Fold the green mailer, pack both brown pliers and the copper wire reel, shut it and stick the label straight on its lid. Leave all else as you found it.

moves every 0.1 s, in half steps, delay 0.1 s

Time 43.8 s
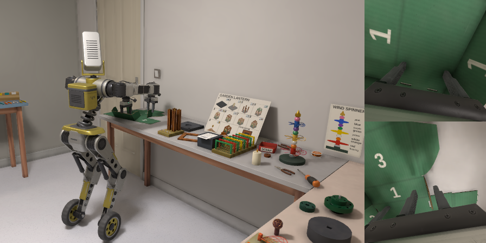C515 R436647887495600504584507446041e450587814 L385657885500600500449500414094e314595884

R503504502500500500497
hold
R500502503499500502497
R500502503
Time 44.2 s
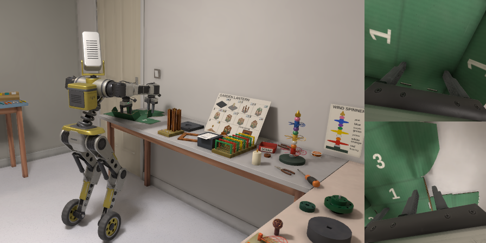C515 R437647887495600504584507446035e450587813 L385657885500600500449500414094e314596884

R500502503500500500497
hold
R502504504500500500497
hold
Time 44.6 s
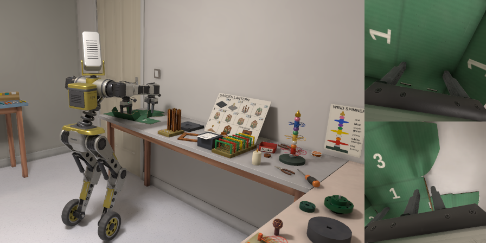C515 R436647887494600504584507445029e450587813 L385657885500600500449500414094e314596884

R500504503499500502497
hold
R502502501498500499497
hold
